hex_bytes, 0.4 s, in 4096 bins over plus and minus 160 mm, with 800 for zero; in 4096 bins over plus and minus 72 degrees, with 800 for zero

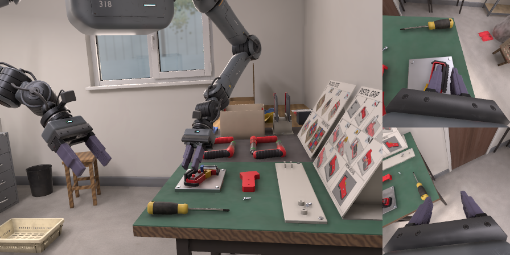R -234 192 710, 62 71 -34, -49 0 -87, 68. L -21 288 977, -33 71 -63, -89 0 46, 24. Base. Camera 350, -1 17 99, 100 6 0

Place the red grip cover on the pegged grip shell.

80080080080080080046181A5086088847FF77BBFA800800800
